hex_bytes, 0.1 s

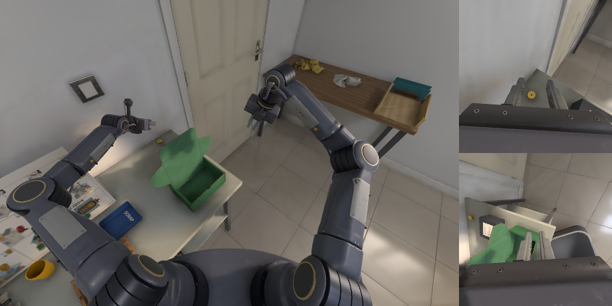R 90 465 530, -24 95 17, 89 29 -35, 13. L -401 577 679, 11 62 77, 98 4 -17, 40. Base. Camera 1558, 0 77 64, 100 0 0

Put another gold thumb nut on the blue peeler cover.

800800800800800800E0A72D7DE8CC81B8127CDA37800800800
